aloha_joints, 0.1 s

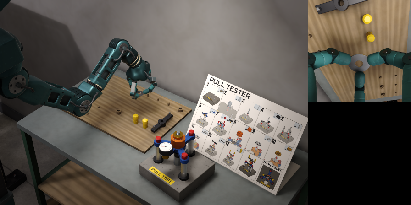R joints 3 40 85 -24 -93 -148, 610 -75 140, 0 1 -100, -73 69 1, 31, tips 0 -25 136, 20 12 136, -20 12 136. Torso joints 729. Base. Camera -565 -1063 1271, 63 49 -61, 61 -80 -1
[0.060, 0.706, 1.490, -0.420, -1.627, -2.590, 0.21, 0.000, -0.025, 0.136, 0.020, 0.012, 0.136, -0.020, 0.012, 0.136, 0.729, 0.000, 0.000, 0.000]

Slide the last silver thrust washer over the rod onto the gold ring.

[0.168, 0.726, 1.520, -0.410, -1.665, -2.625, 0.11, 0.000, -0.021, 0.134, 0.013, 0.008, 0.132, -0.014, 0.008, 0.133, 0.729, 0.000, 0.000, 0.000]
